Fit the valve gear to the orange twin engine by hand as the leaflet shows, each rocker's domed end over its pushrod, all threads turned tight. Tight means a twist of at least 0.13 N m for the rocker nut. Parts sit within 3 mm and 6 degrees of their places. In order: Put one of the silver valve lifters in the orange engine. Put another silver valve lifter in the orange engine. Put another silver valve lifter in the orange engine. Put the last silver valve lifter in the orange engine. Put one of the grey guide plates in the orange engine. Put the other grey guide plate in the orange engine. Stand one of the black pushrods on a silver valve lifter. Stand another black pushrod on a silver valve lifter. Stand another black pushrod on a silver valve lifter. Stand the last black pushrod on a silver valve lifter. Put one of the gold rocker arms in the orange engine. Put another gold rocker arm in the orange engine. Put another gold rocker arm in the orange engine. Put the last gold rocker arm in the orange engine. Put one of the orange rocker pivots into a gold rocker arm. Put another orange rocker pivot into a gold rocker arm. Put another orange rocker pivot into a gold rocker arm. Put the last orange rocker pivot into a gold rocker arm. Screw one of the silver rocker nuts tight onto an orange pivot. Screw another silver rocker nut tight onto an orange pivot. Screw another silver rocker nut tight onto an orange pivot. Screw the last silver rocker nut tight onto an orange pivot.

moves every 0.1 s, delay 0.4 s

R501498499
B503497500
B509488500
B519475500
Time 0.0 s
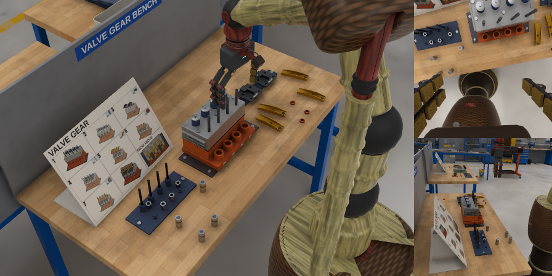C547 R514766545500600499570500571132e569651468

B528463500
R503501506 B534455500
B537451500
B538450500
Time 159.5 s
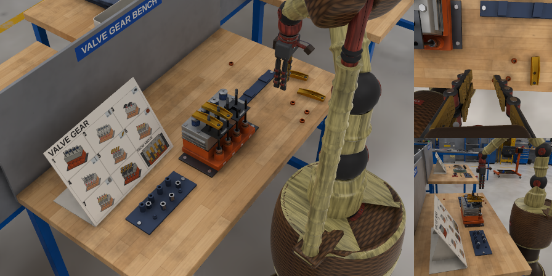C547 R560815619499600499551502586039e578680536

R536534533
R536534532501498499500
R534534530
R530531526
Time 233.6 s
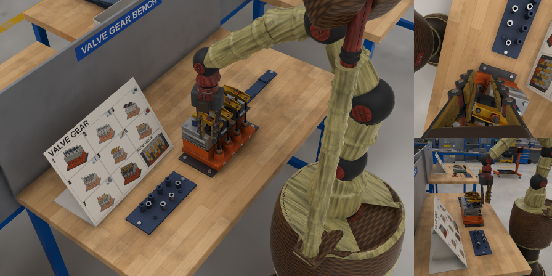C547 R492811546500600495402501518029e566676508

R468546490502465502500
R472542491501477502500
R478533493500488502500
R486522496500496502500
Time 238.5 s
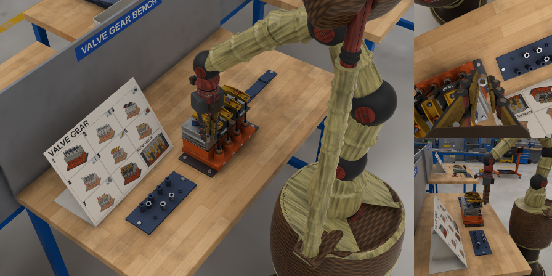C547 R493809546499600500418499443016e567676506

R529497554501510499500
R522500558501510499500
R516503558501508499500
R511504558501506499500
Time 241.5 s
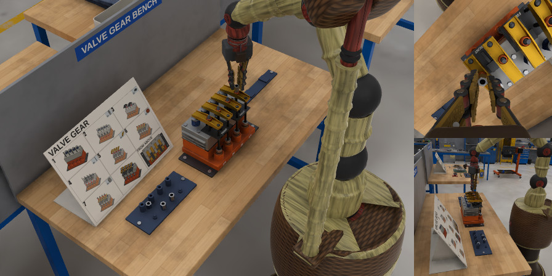C547 R516804602500600501404501472016e566679527

R500499500500549501500
R500499500500563501500
R500499500500563501500
R501499500500563501500
R501499500500564501500
R501499500500564501500
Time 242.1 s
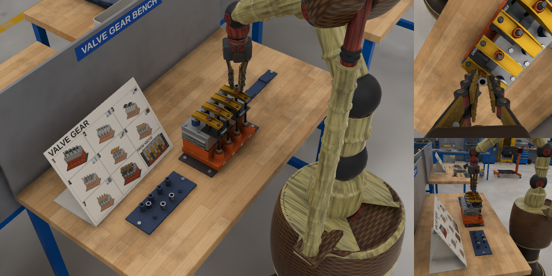C547 R516804602500600501400501492016e566679527

R501499500500564501500
R501499500500564501500
R501499500500564501500
R501499499500563501500
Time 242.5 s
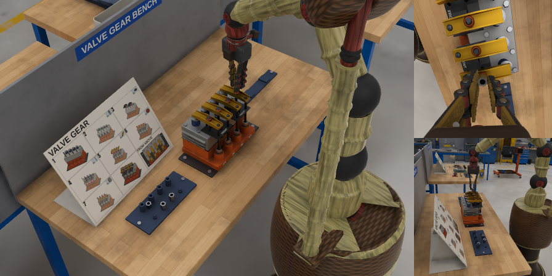C547 R516804602501600500438501579016e566680528

R501499499500563501500
R501499499500564501500
R501499499500564501500
R501499499500564501500
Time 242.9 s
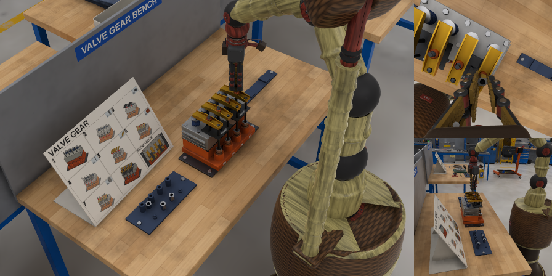C547 R516804602501600499522500597016e565680528

R501499499500564501500
R501499499500564501500
R501499499500563501500
R500499499500563501500
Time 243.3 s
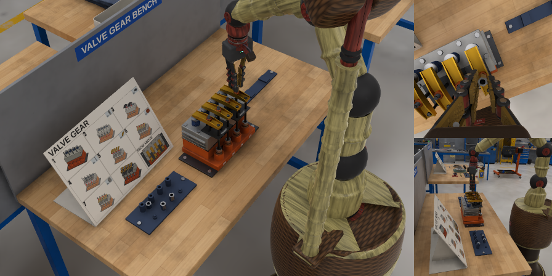C547 R516804602501600499584500554016e566680528

R500499499500564500500
R500499499500564500500
R500499499500564501500
R500499499500564501500
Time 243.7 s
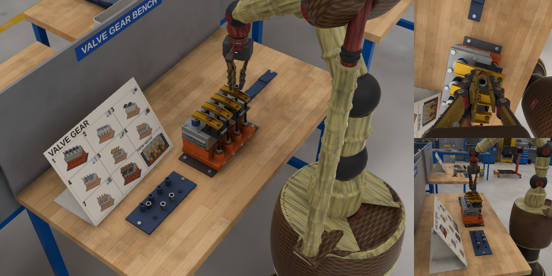C547 R516804602500600499595500470016e566679528

R500499499500564501500
R500499499500563500500
R500499499500559500500
R500499499500539500500
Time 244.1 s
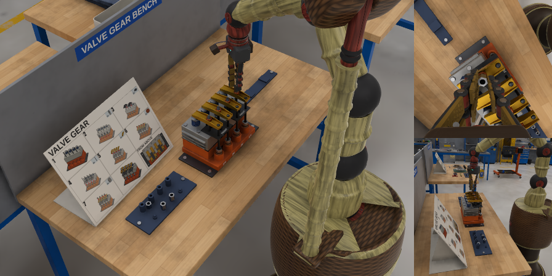C547 R516804602500600499537499407016e566679528

R500499499500517501500
hold
hold
R500499499500500500510
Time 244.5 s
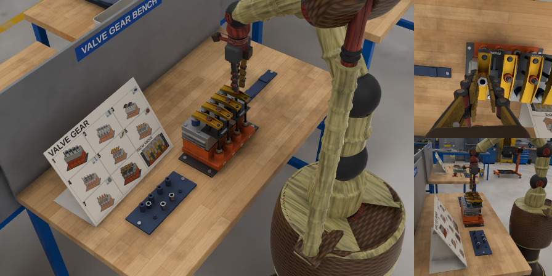C547 R516804602500600500444500417016e566679527

R500499499500500500509
hold
hold
hold
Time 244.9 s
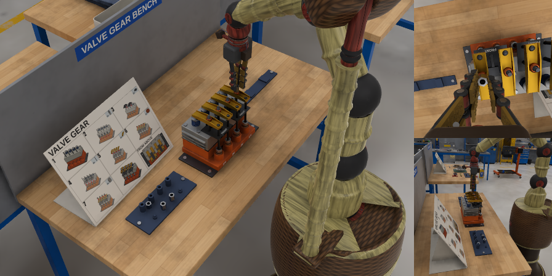C547 R516804602500600500432500426016e566679527

hold
R502498500500496500500
R502498500500476500500
R501499500500455500500
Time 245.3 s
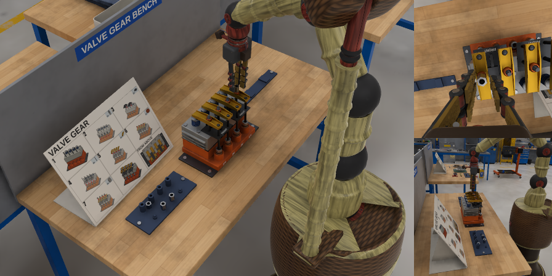C547 R516805602500600500432500427026e566679527

R501499499500442500500
R501499499500440500500
R501499499500440500500
R501499500501440500500
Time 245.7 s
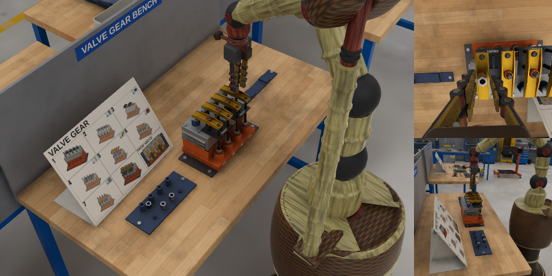C547 R516804602500600500441500419025e566679527

R501499500501439500500
R501499499500439499500
R501499499500439499500
R500499500500440499500
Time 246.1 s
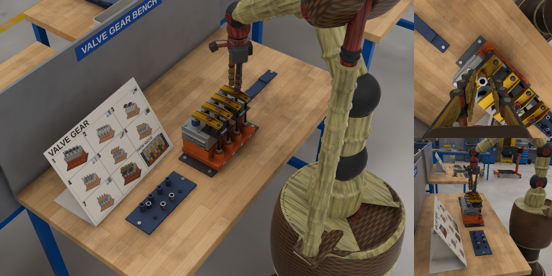C547 R516805602500600499528499404025e566679528

R501499500500440500500
R501499499500439500500
R501499499500439500500
R501499499500440500500
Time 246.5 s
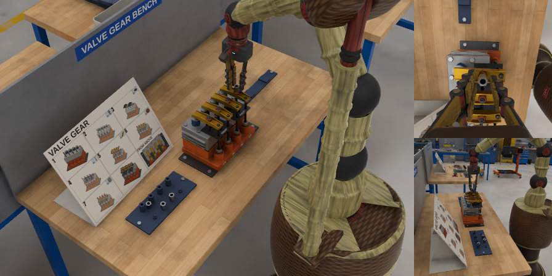C547 R516805602500600500591500458025e566680528

R501499500500440500500
R501499500501439500500
R501499500501439500500
R501499499501440499500
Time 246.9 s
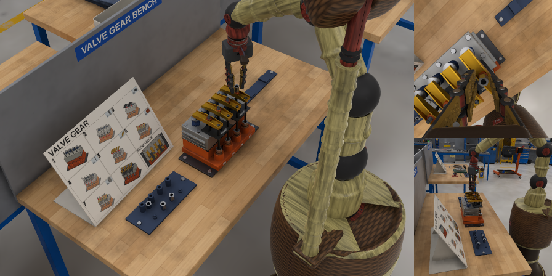C547 R516805602500600499596500529025e566680528

R501499499500440499500
R501499499500439499500
R501499500500439500500
R501499500500440500500
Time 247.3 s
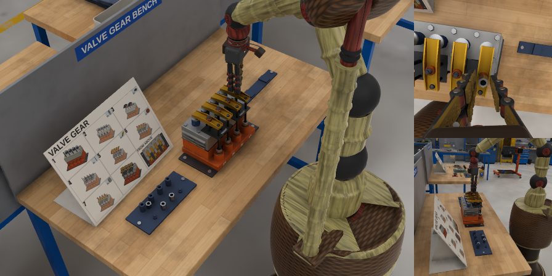C547 R516805602500600500542500591025e566680528

R501499500500440500500
R501499499501440500500
R501499499501439500500
R501499499500443500500
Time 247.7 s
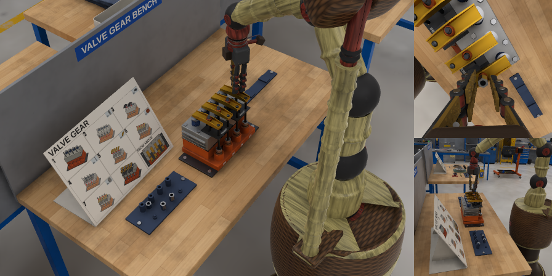C547 R516806602500600500460500592025e566680528

R501499500500463500500
R500499500500485500500
hold
hold
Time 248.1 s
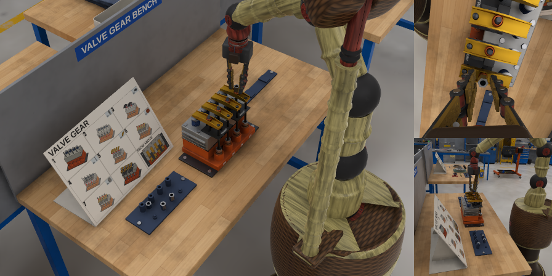C547 R516806602500600500402500522025e566680528

R501498499500500500500
R501498499500500500484
hold
hold
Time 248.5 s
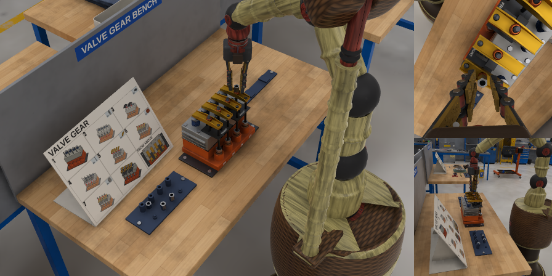C547 R516806602500600500400500500025e566680528

hold
hold
hold
hold
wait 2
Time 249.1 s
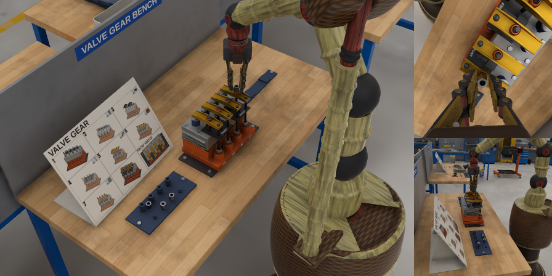C547 R516806602500600500400500500018e566680528

hold
R500499500500512500500
R501499500500535500500
R501499500500553501500
R501499500500560501500
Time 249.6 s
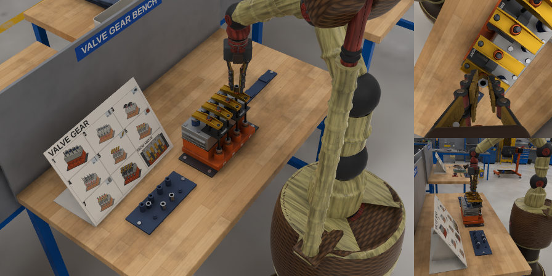C547 R516806602500600500400500500016e566680528

R500499500500561500500
R500499500500561500500
R501499499500561501500
R501499500501561501500
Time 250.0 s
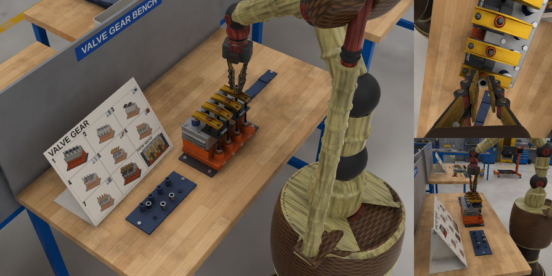C547 R516806602500600500408500539016e566680528

R501499500500561501500
R501499500500560501500
R501499499500560501500
R501499499500561500500
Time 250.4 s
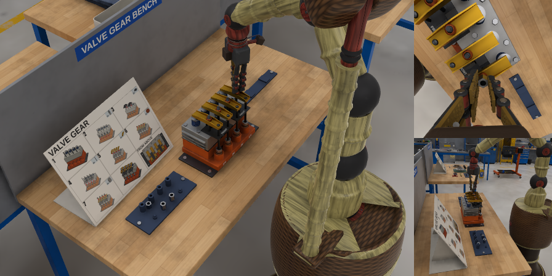C547 R516806602501600500458500591016e565680528

R501499499500561501500
R501499499500561501500
R501499499500561501500
R501499499500561500500
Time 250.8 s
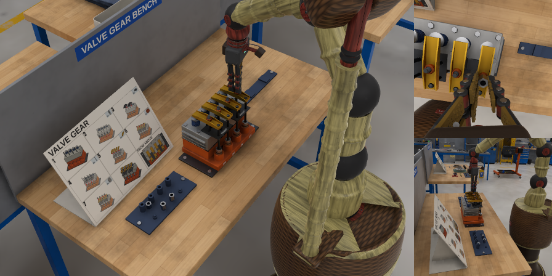C547 R516806602501600500549500587016e565680528

R501499499500561501500
R501499499500561501500
R501499499500552501500
R500499499500537500500
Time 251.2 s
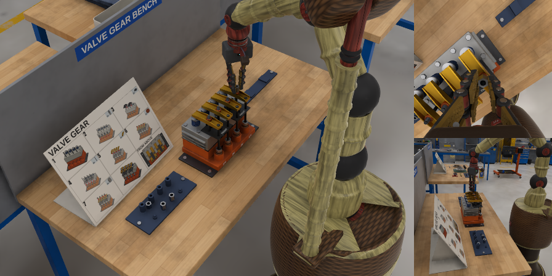C547 R516806602500600500598500521016e565680528

R500499499500525500500
R501499499500521501500
R501499499500520501500
R501499499500520500500
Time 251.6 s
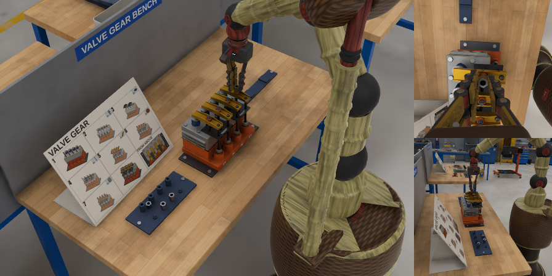C547 R516806602500600500587500450016e566680528

R500499499500528500500
R500499499500543501500
R500499499500555501500
R500499499500560501500
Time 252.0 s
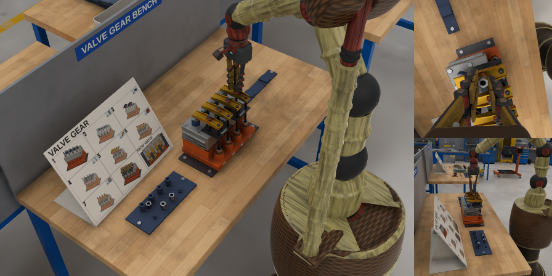C547 R516806602500600500560500420016e566680528

R500499499500561501500
R500499499500561501500
R500499499500548501500
R500499499500526501500
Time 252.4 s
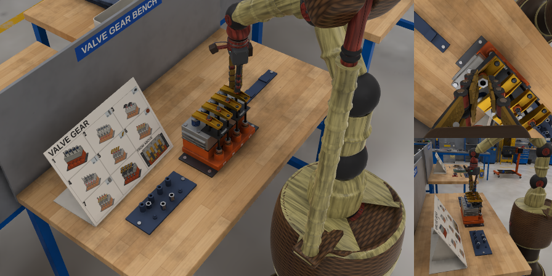C547 R516806602500600500520500402016e566680528

hold
hold
hold
R500499500500500500510
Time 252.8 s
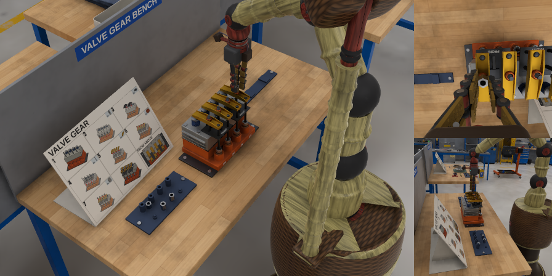C547 R516806602500600500436500423016e566680528

R500499500500500500508
hold
hold
hold
hold
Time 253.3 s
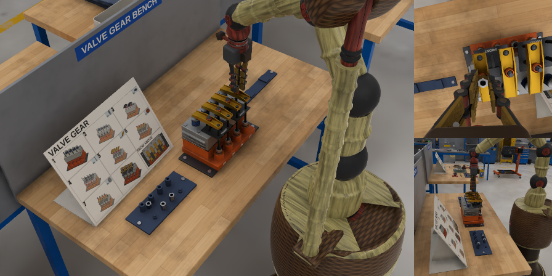C547 R516806602500600500431500428016e565680528

R502498499500487501500
R501498499500463500500
R501498499500445500500
R500498499501438500500
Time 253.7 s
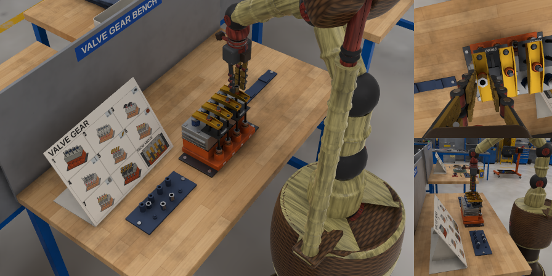C547 R516806602500600500431500428025e565680529

R501499499500437500500
R501499499500437499500
R501499500500437499500
R501498500500437500500
